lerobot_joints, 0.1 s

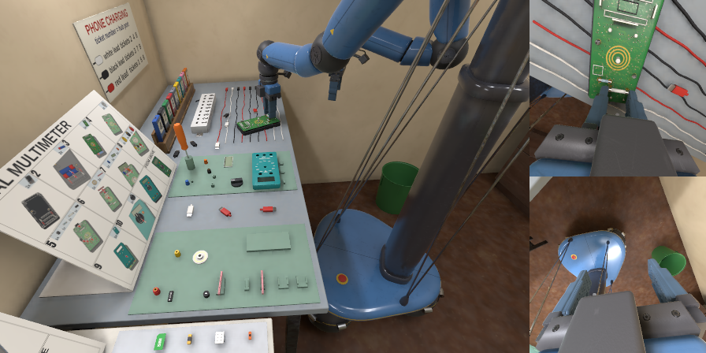R joints 10 -26 131 0 -105 -10, 265 -250 99, 0 0 -100, 0 -100 0, 94. L joints -40 32 53 0 -84 87, 490 -128 37, 0 0 -100, 73 -68 0, 31. Torso joints 757. Base. Camera 153 751 509, 30 -70 -65, -93 -36 -4
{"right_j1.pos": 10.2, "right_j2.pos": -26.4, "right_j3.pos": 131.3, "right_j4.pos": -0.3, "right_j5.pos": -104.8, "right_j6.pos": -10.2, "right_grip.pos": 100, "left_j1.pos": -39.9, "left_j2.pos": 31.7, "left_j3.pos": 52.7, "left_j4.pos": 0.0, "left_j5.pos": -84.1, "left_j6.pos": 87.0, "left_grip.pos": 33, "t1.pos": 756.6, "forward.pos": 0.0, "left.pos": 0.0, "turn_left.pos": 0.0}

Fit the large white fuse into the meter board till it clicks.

{"right_j1.pos": 10.2, "right_j2.pos": -26.4, "right_j3.pos": 131.3, "right_j4.pos": -0.3, "right_j5.pos": -104.9, "right_j6.pos": -10.2, "right_grip.pos": 100, "left_j1.pos": -39.9, "left_j2.pos": 31.9, "left_j3.pos": 51.8, "left_j4.pos": 0.1, "left_j5.pos": -83.5, "left_j6.pos": 87.0, "left_grip.pos": 22, "t1.pos": 756.4, "forward.pos": 0.0, "left.pos": -0.1, "turn_left.pos": 0.0}
